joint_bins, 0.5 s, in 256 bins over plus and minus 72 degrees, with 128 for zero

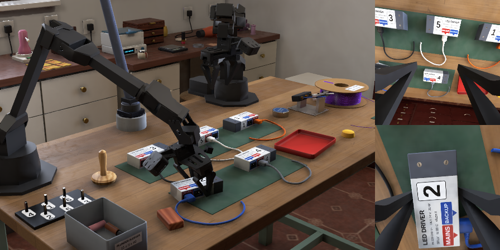R joints 27 27 93 14 48 127, 479 -214 17, 10 25 -96, 95 -32 1, 63. L joints 56 37 38 2 104 57, 345 35 207, -2 -3 -100, 0 100 -3, 66. Camera 1223 -1093 606, -62 70 -35, 75 67 0

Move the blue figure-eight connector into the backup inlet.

128 128 128 128 128 127 173 128 127 131 128 126 128 255
